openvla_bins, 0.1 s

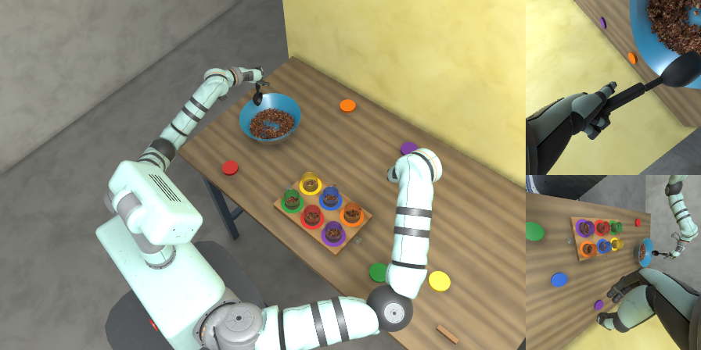R 372 14 1088, 69 17 70, -68 -17 71, 26, tips 13 20 104, 17 59 105, 4 59 105. L -15 -375 1518, 22 -58 78, -97 -13 19, 0, tips 55 -80 66, 19 -34 51, 4 -35 46. Base. Camera 1292, -13 -54 -83

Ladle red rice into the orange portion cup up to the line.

128 128 128 128 128 128 82 128 128 128 128 128 128 128 128 128 131 134 139 128 126 126 0 128 128 128 128 128 128 128 128 128 128 128 128
